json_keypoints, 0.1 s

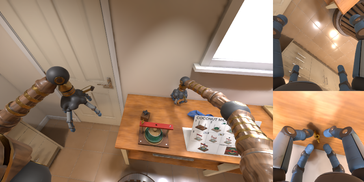R 857 -335 908, 8 -5 -100, 52 86 0, 46, tips 0 -33 179, 32 0 179, 0 33 179, -33 0 179. L 444 385 1194, 0 0 -100, 0 -100 0, 195, tips 0 110 179, 110 0 179, 0 -110 179, -110 0 179. Base. Camera 119 10 1750, 70 8 -71, 11 -99 0
{"right": {"points": [847.6, -328.8, 1027.2, 839.9, -362.8, 907.7, 874.0, -306.4, 907.6], "thumb": [0.0, -32.6, 179.1], "index": [32.4, 0.0, 179.1], "middle": [0.3, 32.9, 178.8], "ring": [-33.3, -0.5, 178.6]}, "left": {"points": [444.6, 385.6, 1314.2, 444.3, 277.7, 1194.4, 444.3, 493.1, 1194.1], "thumb": [0.0, 109.8, 178.8], "index": [109.8, 0.0, 178.8], "middle": [0.0, -109.8, 178.8], "ring": [-109.8, 0.0, 178.8]}, "base": [0.0, 0.0, 0.000]}

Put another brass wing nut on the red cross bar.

{"right": {"points": [848.0, -328.3, 1021.2, 841.7, -361.2, 901.8, 873.1, -306.9, 901.6], "thumb": [0.0, -29.6, 179.1], "index": [29.4, 0.0, 179.1], "middle": [0.3, 29.9, 178.8], "ring": [-31.3, -0.5, 178.6]}, "left": {"points": [444.5, 385.4, 1314.3, 444.3, 277.6, 1194.4, 444.3, 493.0, 1194.2]}}
